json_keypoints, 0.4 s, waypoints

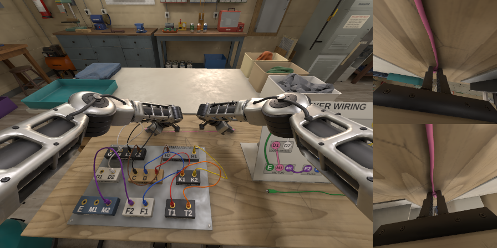R 562 -230 815, 14 -73 -67, 98 19 0, 11. L 563 197 815, 22 71 -67, -96 29 0, 11. Base. Head 0 45. Camera 121 0 1295, 71 0 -71, 0 -100 0
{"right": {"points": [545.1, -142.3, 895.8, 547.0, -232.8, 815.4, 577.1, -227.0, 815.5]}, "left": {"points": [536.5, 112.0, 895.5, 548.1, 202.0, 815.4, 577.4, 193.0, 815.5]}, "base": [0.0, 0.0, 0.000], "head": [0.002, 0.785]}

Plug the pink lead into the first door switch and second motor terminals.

{"right": {"points": [542.4, -142.8, 1043.8, 552.6, -221.3, 953.0, 571.9, -216.2, 953.0]}, "left": {"points": [543.4, 116.7, 1047.2, 554.7, 190.4, 952.6, 573.9, 184.6, 952.5]}}
